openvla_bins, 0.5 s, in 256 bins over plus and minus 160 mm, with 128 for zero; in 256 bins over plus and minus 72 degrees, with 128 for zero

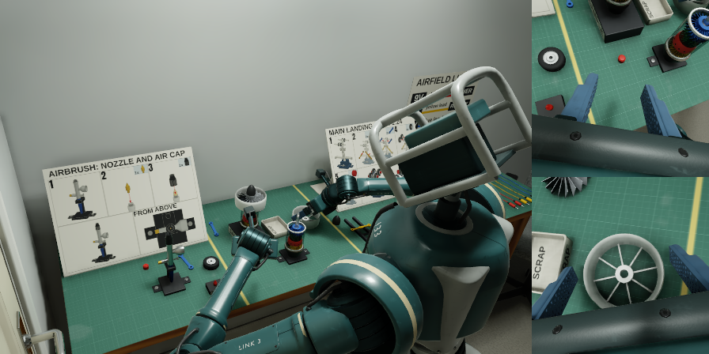R 138 116 1473, -53 41 74, 66 -35 66, 110. L -29 199 1151, -2 25 97, 100 8 0, 52. Base. Camera 885, 7 -86 -51

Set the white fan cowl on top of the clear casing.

127 139 134 128 128 128 255 128 128 128 128 128 128 121 128 128 128
